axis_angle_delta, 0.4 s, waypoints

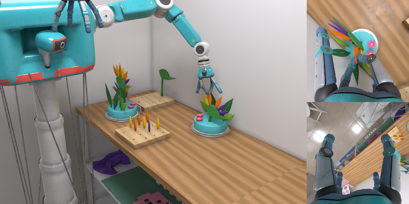R 419 21 604, 0 0 -100, 0 100 0, 126, tips 0 -73 123, 72 0 123, 0 72 123, -72 0 123. L 288 708 211, 27 2 -96, 1 -100 -2, 0, tips 0 5 123, 86 0 117, 0 -7 123, -82 0 120. Base. Camera 1336 -329 738, -77 52 -37, 56 83 -1

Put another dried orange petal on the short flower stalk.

right position: 0.0 0.0 0.0; thumb: 0.0 0.0 0.0
left position: 0.0 0.0 0.0; gripper: 0.9; thumb: 0.0 0.7 0.0; index: 0.1 0.0 0.0; middle: 0.0 -0.7 0.0; ring: -0.2 0.0 -0.2
base: 0.0 0.0 0.0
